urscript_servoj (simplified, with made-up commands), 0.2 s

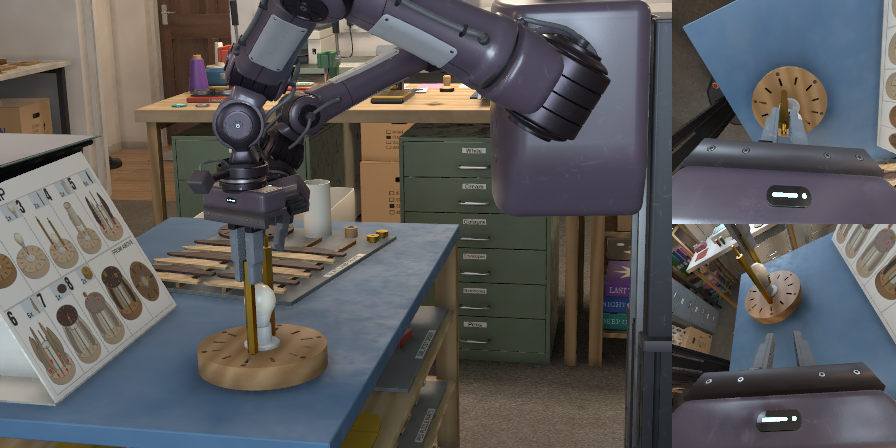R joints 92 65 -114 95 -35 46 -118, 490 -188 122, -2 82 -57, 94 -18 -28, 27. L joints 121 18 -126 103 -59 24 50, 470 73 151, 0 0 -100, 85 -52 0, 13. Torso joints 774. Base. Camera 171 1512 574, 12 -96 -24, -99 -11 -4
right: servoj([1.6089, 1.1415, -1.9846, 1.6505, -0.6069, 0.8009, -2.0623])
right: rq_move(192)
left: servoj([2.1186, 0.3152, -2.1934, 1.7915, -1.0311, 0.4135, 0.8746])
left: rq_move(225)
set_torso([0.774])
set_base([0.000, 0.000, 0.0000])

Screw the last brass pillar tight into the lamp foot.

right: servoj([1.6079, 1.1406, -1.9849, 1.6496, -0.6060, 0.8006, -2.0625])
left: servoj([2.1628, 0.2841, -2.2545, 1.8014, -0.9618, 0.4447, 0.4171])
left: rq_move(237)
set_base([0.000, 0.000, -0.0001])
